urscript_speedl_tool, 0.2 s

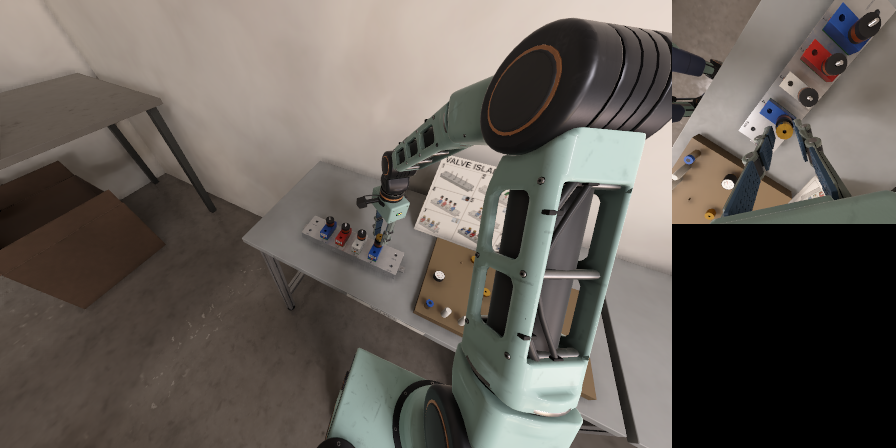R 150 596 450, 0 100 1, -42 0 91, 34. Base. Head 24 50. Camera 694, 0 77 64, 100 0 0

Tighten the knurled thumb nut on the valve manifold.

speedl(in_tool([-0.002, 0.001, 0.000, -0.01, -0.01, -2.08]), a=5)
rq_move(192)
set_base([0.000, 0.000, 0.00])
set_head([0.00, 0.00])
